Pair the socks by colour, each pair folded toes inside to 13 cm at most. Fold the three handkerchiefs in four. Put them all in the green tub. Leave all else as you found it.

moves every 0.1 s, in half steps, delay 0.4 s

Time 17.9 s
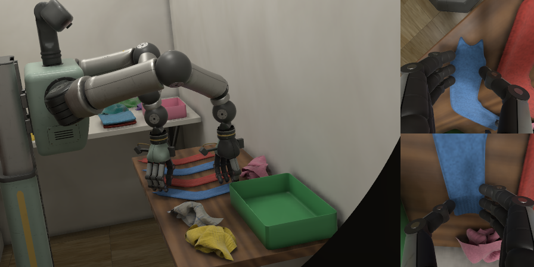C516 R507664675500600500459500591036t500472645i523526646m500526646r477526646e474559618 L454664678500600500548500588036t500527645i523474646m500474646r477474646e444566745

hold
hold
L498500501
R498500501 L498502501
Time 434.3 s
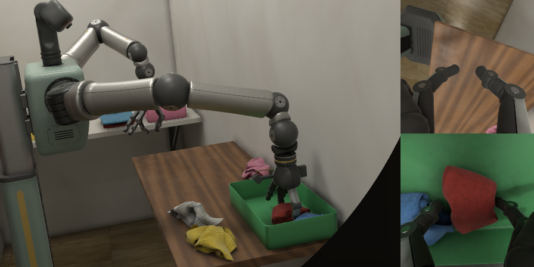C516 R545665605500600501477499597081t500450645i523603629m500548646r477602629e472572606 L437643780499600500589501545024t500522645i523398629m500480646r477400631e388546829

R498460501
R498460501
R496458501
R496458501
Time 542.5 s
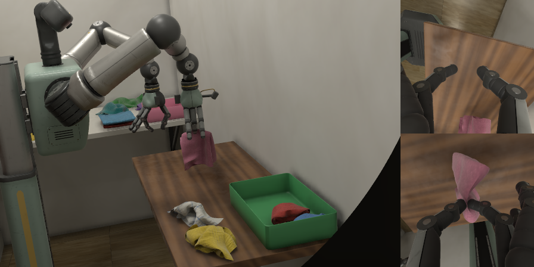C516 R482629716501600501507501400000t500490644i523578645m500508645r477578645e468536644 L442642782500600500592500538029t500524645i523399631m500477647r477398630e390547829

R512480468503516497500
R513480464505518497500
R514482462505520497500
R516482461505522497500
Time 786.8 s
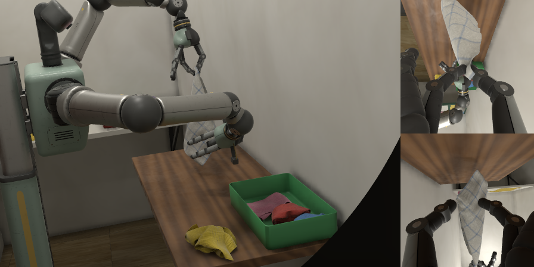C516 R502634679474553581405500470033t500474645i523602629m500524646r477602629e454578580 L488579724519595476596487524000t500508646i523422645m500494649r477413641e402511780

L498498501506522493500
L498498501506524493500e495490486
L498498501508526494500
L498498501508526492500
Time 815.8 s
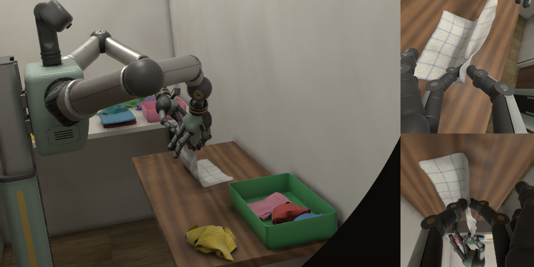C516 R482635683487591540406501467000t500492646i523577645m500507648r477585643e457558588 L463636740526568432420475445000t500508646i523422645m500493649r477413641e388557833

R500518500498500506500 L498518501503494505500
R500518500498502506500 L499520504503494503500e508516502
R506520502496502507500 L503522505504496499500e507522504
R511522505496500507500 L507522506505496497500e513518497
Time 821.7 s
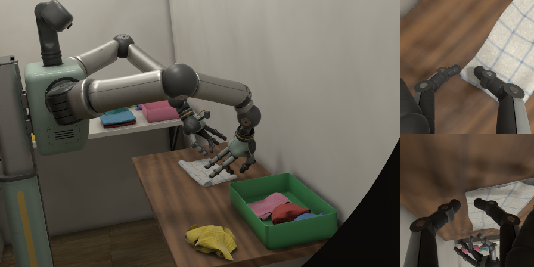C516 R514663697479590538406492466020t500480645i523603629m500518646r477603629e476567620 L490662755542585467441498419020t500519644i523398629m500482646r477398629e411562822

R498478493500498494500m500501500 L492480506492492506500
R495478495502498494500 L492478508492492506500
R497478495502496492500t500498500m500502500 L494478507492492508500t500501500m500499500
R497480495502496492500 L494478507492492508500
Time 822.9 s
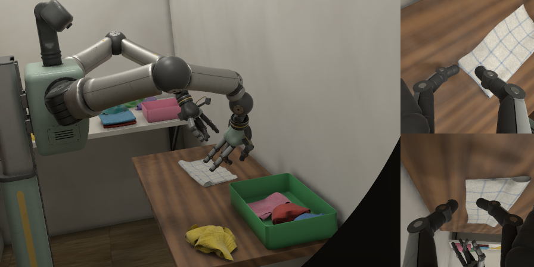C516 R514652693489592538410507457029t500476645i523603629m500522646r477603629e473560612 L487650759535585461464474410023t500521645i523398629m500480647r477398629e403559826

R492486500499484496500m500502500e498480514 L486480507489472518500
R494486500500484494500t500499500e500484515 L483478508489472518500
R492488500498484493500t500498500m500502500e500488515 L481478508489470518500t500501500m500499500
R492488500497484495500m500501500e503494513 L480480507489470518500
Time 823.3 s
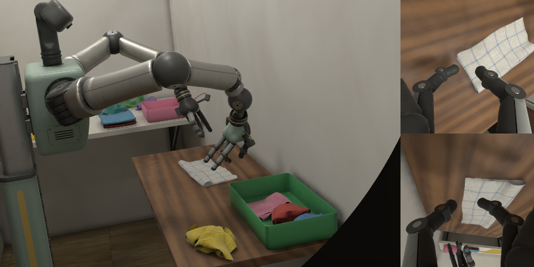C516 R513650693488593535416509446032t500474645i523603629m500524646r477603629e472557614 L485646761532587461487464408025t500522645i523398629m500479647r477398629e401557827

R489488501497484495500t500498500m500502500e503498513 L480482507489470520500
R489488503497484495500m500501500 L480480507489470520500
R489490503498482493500t500498500m500502500 L478480507489470520500t500501500
R489488503498482493500t500499500m500501500 L478480505489472518500
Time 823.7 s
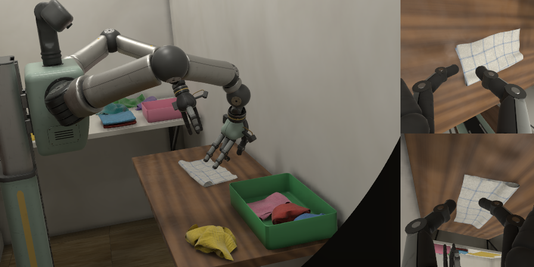C516 R512647693488594532424512436036t500473645i523603629m500526646r477603629e472554616 L481642763529587461512456411026t500523645i523398629m500479647r477398629e398556829

R489490501497484495500t500498500m500502500 L474482504489472518500
R489490501497484495500m500501500 L474482506489470518500
R489490503498484493500t500498500m500502500 L474482506489470520500t500501500m500499500
R486490505498482493500m500501500 L472482503489472520500
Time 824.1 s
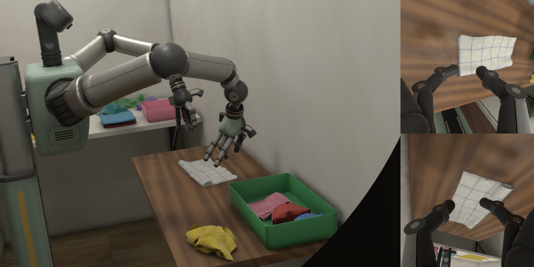C516 R510645694488595529433514427039t500471645i523603629m500528647r477603629e471552618 L477638764525588460538453421027t500523645i523398629m500478647r477398629e394556830

R484492504497482495500t500498500m500502500 L472484505489472518500
R486492505497484495500m500501500 L472484505489470518500
R486492505497484495500m500502500e503498511 L470484505489470518500m500499500e480500507
R486492507497484495500t500499500m500501500 L470484503489472518500e480496505
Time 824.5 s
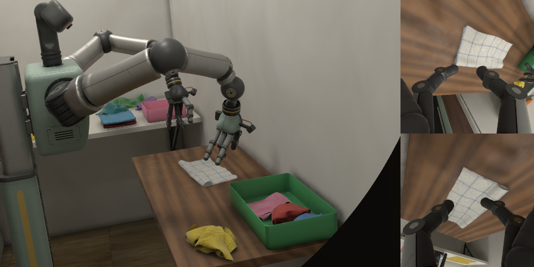C516 R508643695489596525443515419042t500469645i523603629m500529647r477603629e471549619 L472634766522588458561454436028t500524645i523398629m500478647r477398629e390557833

R484494506497486495500t500498500m500502500 L470486503491474518500e481502508
R486494507500486494500m500501500 L468488502491474518500e481506508
R486494507500484494500m500501500 L470486503490472516500t500501500
R484494506497484495500m500501500 L470486503490474516500
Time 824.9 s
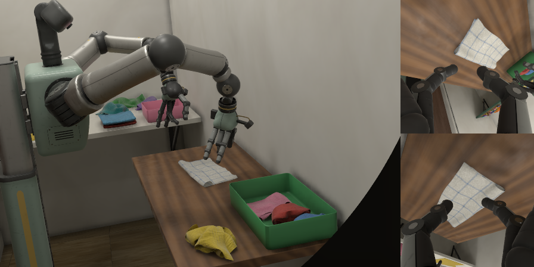C516 R505642696489597522455515412045t500468645i523603629m500531647r477603629e471548621 L466631767520587455579459455029t500524645i523398629m500477647r477398629e384557835

R484494506497486495500t500498500m500502500 L468488502490476516500
R485496509497486495500 L468490502490476516500
R485496509499486496500 L471490501492476516500t500501500m500499500
R485496509499488496500m500501500 L471490501492476514500
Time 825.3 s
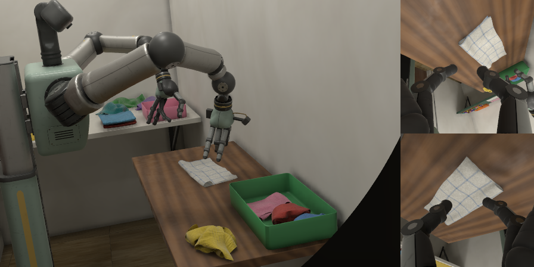C516 R502641697491598519466515407048t500467645i523603629m500532647r477603629e470545623 L460628768518586453591467476030t500525645i523398629m500477647r477398629e378559837

R484496506499488496500t500498500m500501500 L469492500492478514500
R484496506499488496500m500501500 L471494501492478514500
R486498507499488496500m500502500 L473494501493480513500
R487498509497488497500 L473492499493480511500
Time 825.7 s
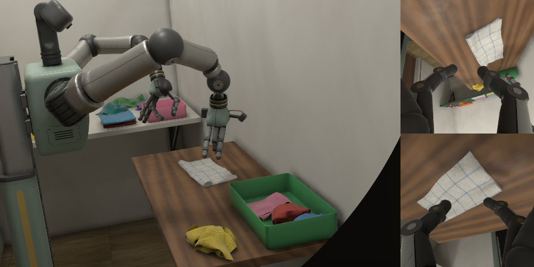C516 R500640699492598517476515404050t500465645i523603629m500533647r477603629e470544625 L453626768517585450597478495031t500526645i523398629m500476647r477398629e372561839

R485498509497490497500t500499500 L475494500493482511500
R486498507499492498500 L475496500493484511500
R488498505501492498500t500499500m500501500 L475496500493484511500t500501500m500499500
R490498506501492496500t500499500 L478494498495486511500
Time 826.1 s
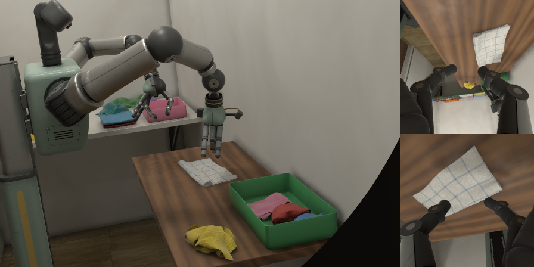C516 R496640701494599514486513402053t500464645i523603629m500535646r477603629e470542627 L447625769517583448598489514032t500526645i523398629m500476647r477398629e366564840

R488498505499492496500 L482494499496488509500
hold
L494498498
L499498498500500500500
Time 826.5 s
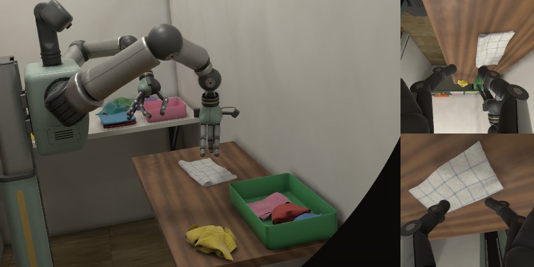C516 R494640703495599513492513401054t500463645i523603629m500535646r477603629e470541628 L442624769517582446597496525033t500526645i523398629m500475647r477398629e361566841

hold
hold
hold
hold
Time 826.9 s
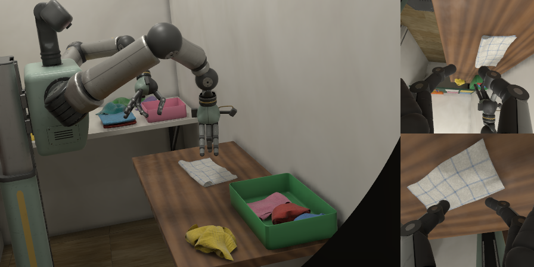C516 R493640704496599513495512401055t500463645i523603629m500536646r477603629e469541629 L440624769517582445596500529034t500527645i523398629m500475647r477398629e360567841

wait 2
R495508513498492499500
R488518530497484497500
R481526543493478496500
R480532546491472496500
R480538544491468494500
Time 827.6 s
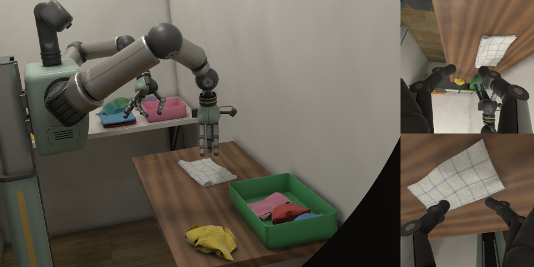C516 R493641705496599512497512401055t500463645i523603629m500536646r477603629e470541631 L441624769517582445596500529034t500527645i523398629m500475647r477398629e360567841

R484542537491468494500
R487546528493472494500
R491548518495478497500
R495546511497486497500
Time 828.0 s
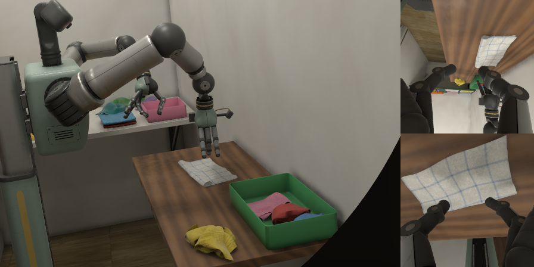C516 R490648714497600505517506402055t500463645i523603629m500536646r477603629e472542645 L441624769517582445596500529034t500527645i523398629m500475647r477398629e360567841

R497542505499492498500e503520530
R498534501498494499500e503518521
R498526501e508524510
R498516499e510524503
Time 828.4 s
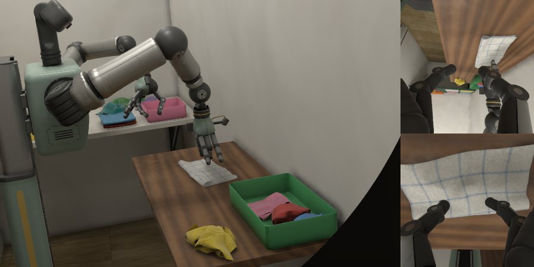C516 R488658719499600500534500406055t500463645i523603629m500536646r477603629e473547656 L441624769517582445596500529034t500527645i523398629m500475647r477398629e360567841

Re504510499
hold
hold
R499508498
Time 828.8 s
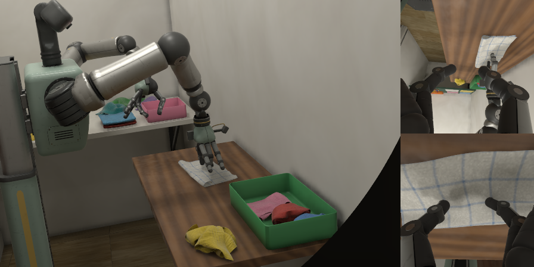C516 R488664720500600499536499407055t500463645i523603629m500536646r477603629e474551659 L441624769517582445596500529034t500527645i523398629m500475647r477398629e360567841

R499518498
R499514498
hold
hold
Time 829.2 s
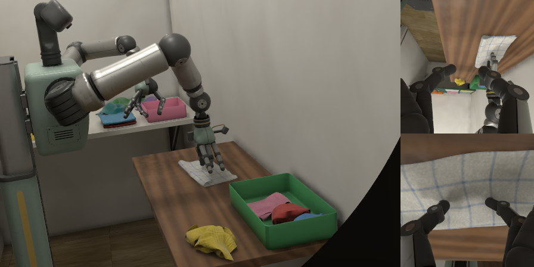C516 R488665720500600499536499407055t500463645i523603629m500536646r477603629e474552659 L441624769517582445596500529034t500527645i523398629m500475647r477398629e360567841

hold
R499500498
R499504498
R499506498t500499500m500501500
R499506498
R499508498
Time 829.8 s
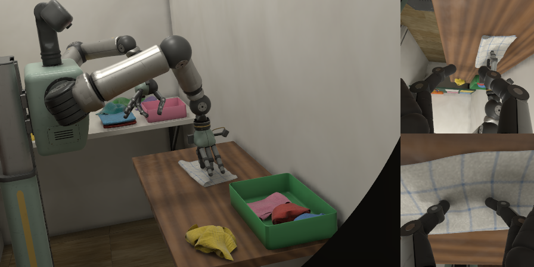C516 R488667720500600499536499407055t500463645i523603629m500536646r477603629e474553659 L441624769517582445596500529034t500527645i523398629m500475647r477398629e360567841

Rt500498501
Rm500501501
Rt500497501m500502501
hold
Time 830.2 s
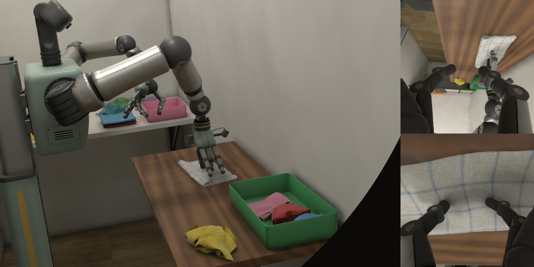C516 R488667720500600499536500407055t500463644i523603629m500536646r477603629e474553659 L440624769517582445596500529034t500527645i523398629m500475647r477398629e360567841

hold
R499506496t500496500m500503501
Rt500495500
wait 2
Rm500504501
Rt500497501
Rm500505501
Rt500503501m500497501
Rt500505500m500495500
hold
Rt500505500m500495500
Rt500505500m500495500
Rt500505500
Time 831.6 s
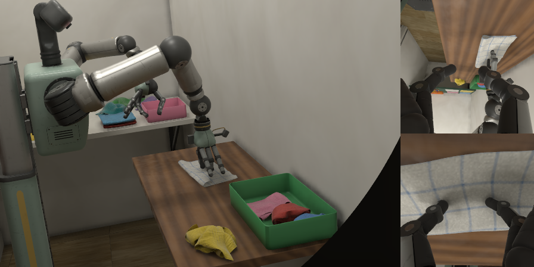C516 R488667720500600499536500407057t500461645i523603629m500536647r477603629e474553659 L441624769517582445596500529034t500527645i523398629m500475647r477398629e360567841

Rt500505500m500495500
R497508495t500505500
Rt500505500m500495500
Rt500505500
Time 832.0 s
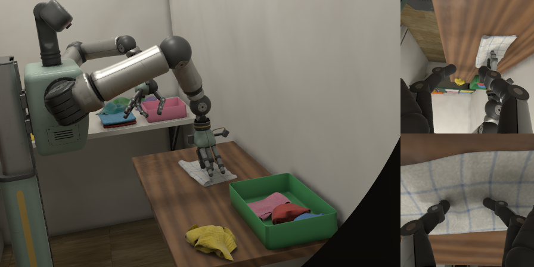C516 R488667720500600500536500407049t500464645i523603629m500531646r477603629e474553659 L441624769517582445596500529034t500527645i523398629m500475647r477398629e360567841

R497506495t500505500m500496501
Rt500505500m500496501
R497508495t500505500m500495500
Rt500505500m500495500
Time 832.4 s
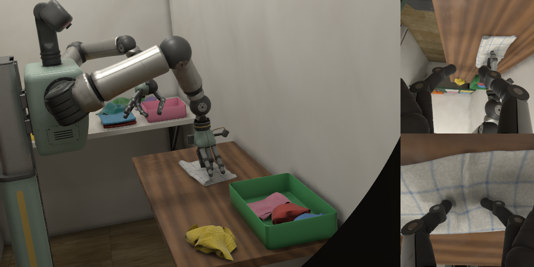C516 R488667720500600500536500407043t500467645i523603629m500527646r477603629e474553659 L441624769517582445596500529034t500527645i523398629m500475647r477398629e360567841

Rt500506500m500495500
R500506494m500495500
Rt500506500m500495500
Rt500505500m500495500
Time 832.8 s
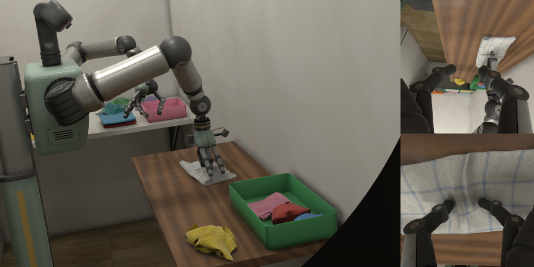C516 R488667720500600500536500407035t500470645i523603629m500523647r477603629e474553659 L441624769517582445596500529034t500527645i523398629m500475647r477398629e360567841

R497508495t500505500m500495500
Rt500505500m500495500
Rt500505500m500495500
R498506493t500505500m500495500
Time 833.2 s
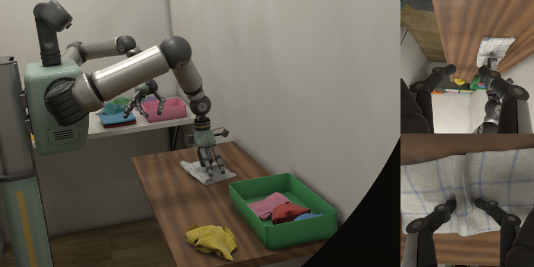C516 R488667720500600500536500407024t500476645i523603629m500517646r477603629e474553659 L441624769517582445596500529034t500527645i523398629m500475647r477398629e360567841

Rt500505500m500495500
Rt500505500m500495500
R497508495t500505500m500495500
Rt500505500m500495500
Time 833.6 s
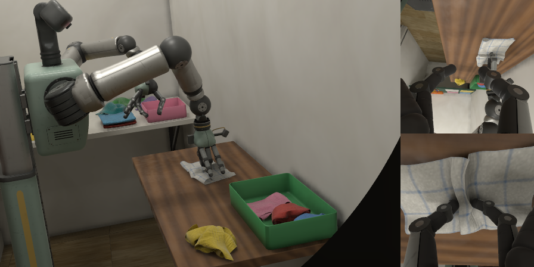C516 R488667720500600500536500407015t500479645i523603629m500512646r477603629e474553659 L441624769517582445596500529034t500527645i523398629m500475647r477398629e360567841

Rm500495500
Rt500499500m500495500
R499508496t500502499m500496498
Rt500506498i500498502m500491496r500496503
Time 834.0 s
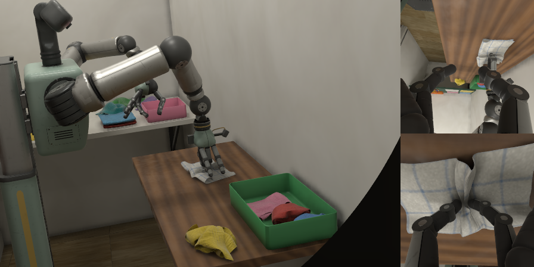C516 R488667720500600500536500407006t500484645i523603629m500507647r477603629e474553659 L441624769517582445596500529034t500527645i523398629m500475647r477398629e360567841

R497506495t500510497i500494505m500488494r500494505
Ri500493506r500494505
R499506496i500494505r500494505
Ri500494505r500494505
Ri500494505r500493505
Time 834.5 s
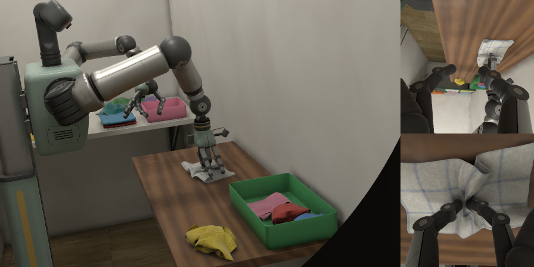C516 R488667720500600500536500407002t500485644i523602630m500504646r477600631e474553659 L441624769517582445596500529034t500527645i523398629m500475647r477398629e360567841

R497508495i500494504r500493504
Rr500495503
Rr500494504
Rr500493504
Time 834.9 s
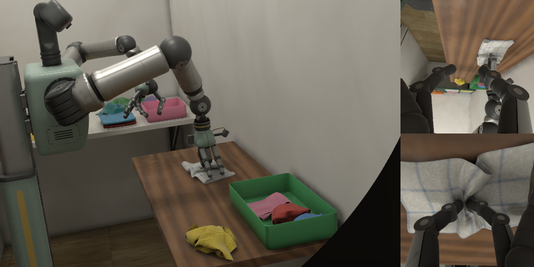C516 R488667720500600500536500407001t500486645i523594636m500504646r477594637e474553659 L441624769517582445596500529034t500527645i523398629m500475647r477398629e360567841

Rr500495503
R499506496r500498501
Rr500498501
Rr500499500
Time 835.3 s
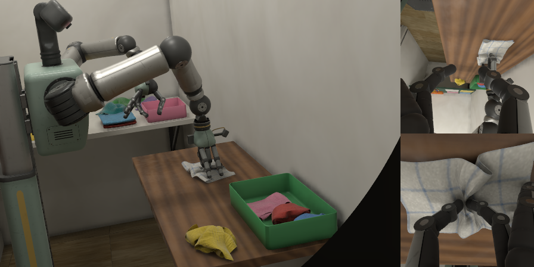C516 R488667720500600500536500407001t500486645i523585642m500504646r477586642e474553659 L441624769517582445596500529034t500527645i523398629m500475647r477398629e360567841

hold
Rr500498501
Rr500497501
R497504495
R497498495r500497501
R499490496
R499480498
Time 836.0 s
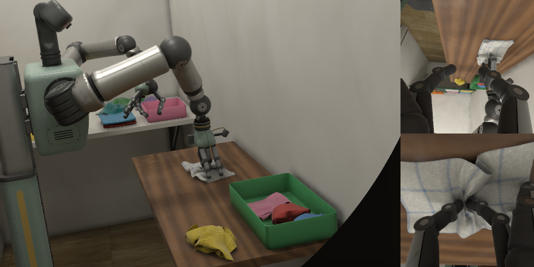C516 R488667720500600500536500407001t500486645i523585643m500504646r477581644e474553659 L441624769517582445596500529034t500527645i523398629m500475647r477398629e360567841

R499472498
R499468498
R499466498
R499466498 L499500498
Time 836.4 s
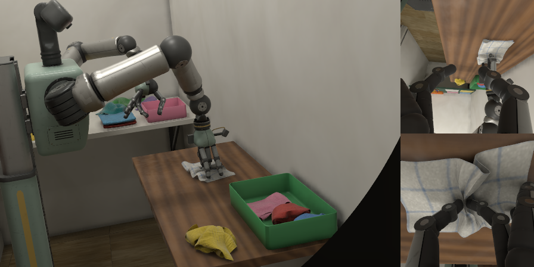C516 R488666720499600499536499407001t500486645i523585643m500504646r477578645e474552659 L441624769517582445596500529034t500527645i523398629m500475647r477398629e360567841

R499468498
R497470497
R499474498
R499482498
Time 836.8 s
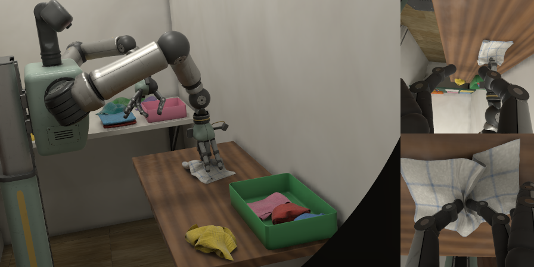C516 R488659720500600499536499407001t500486645i523585643m500505646r477578645e473548657 L441624769517582445596500529034t500527645i523398629m500475647r477398629e360567841

R499488498
hold
hold
hold
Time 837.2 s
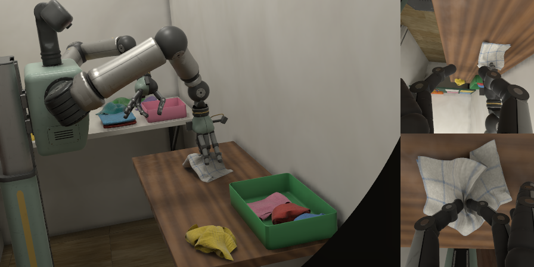C516 R488654720500600499536499407001t500486645i523585643m500505646r477578645e472545656 L441624769517582445596500529034t500527645i523398629m500475647r477398629e360567841

hold
R499496498
R499490498
R501484498
R501482498
R501478498
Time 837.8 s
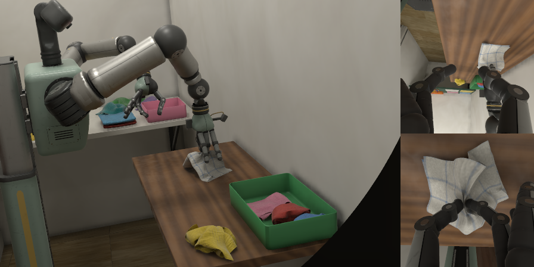C516 R488653720500600499536499407001t500486645i523585643m500505646r477578645e471544656 L441624769517582445596500529034t500527645i523398629m500475647r477398629e360567841

R499476496
R499472496
R499470496
R501468498
